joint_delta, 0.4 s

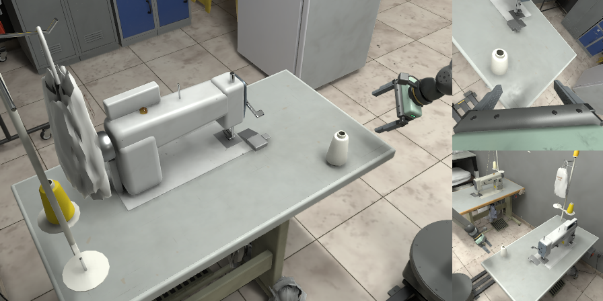R joints 80 18 43 140 -118 32 99, 344 -344 158, 28 -62 -74, -57 -72 39, 110. Torso joints 490. Base. Camera 1266 242 992, -39 -59 -70, -83 56 -1

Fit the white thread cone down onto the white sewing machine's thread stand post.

R475588549515419653761500
